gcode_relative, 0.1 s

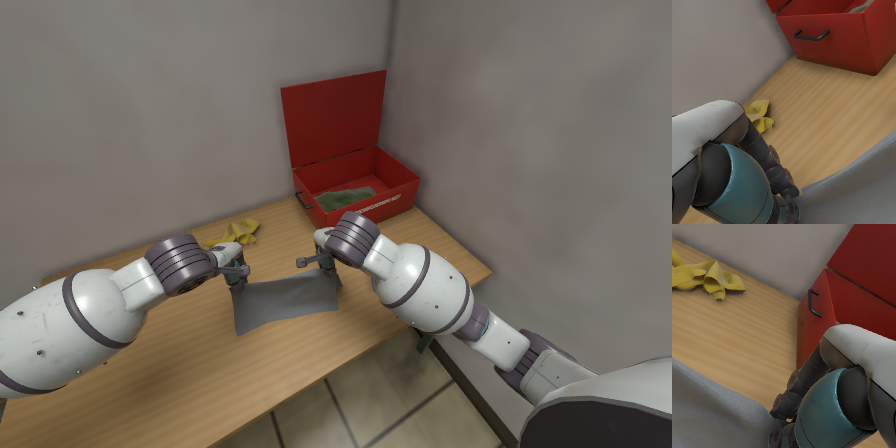R 531 -79 959, -3 3 -100, 100 6 -2, 0, tips 20 44 154, 30 61 154, 5 60 154. L 533 151 957, -4 -2 -100, -100 8 4, 0, tips 22 -47 154, 29 -64 155, 7 -60 154. Base. Head -12 45. Camera 115 -17 1546, 69 -15 -71, -21 -98 0

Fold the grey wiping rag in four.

T1 G91 G1 X-5.0 Y6.1 Z3.6 A0.3 B0.5 C-1.6 S0.0
T2 G91 G1 X2.8 Y5.3 Z3.8 A-0.3 B0.5 C-2.2 S0.0
